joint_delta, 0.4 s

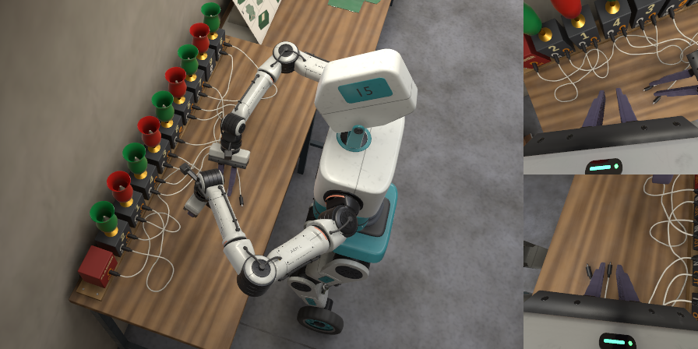R joints 91 15 -99 91 100 -55 -20, 440 103 67, -2 47 -88, 100 4 0, 27. L joints 120 56 -111 111 97 -76 39, 486 249 178, 27 -6 -96, -24 -97 0, 27. Torso joints 357. Base. Camera 103 968 1804, 12 -48 -87, -96 -29 3

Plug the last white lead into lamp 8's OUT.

R483498493493488510491500 L500500500499500500499500 B500500500
